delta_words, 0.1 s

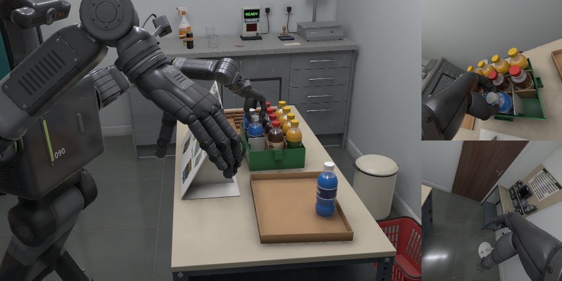R -32 272 523, 0 100 0, 92 0 -38, 96, tips 15 -12 123, 21 106 124, 4 106 125, -13 107 122, -28 104 102. L 140 567 1373, 2 100 1, -87 3 -49, 25, tips 15 -26 125, 24 -66 126, 7 -66 125, -10 -43 56, -22 -41 51. Base. Camera 731, -2 43 90, 100 4 0

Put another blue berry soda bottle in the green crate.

R right 0 tipaway 0 L up 14 near 1 open 12t500507500i500492500m500492500r500501504l500500502 B500500500
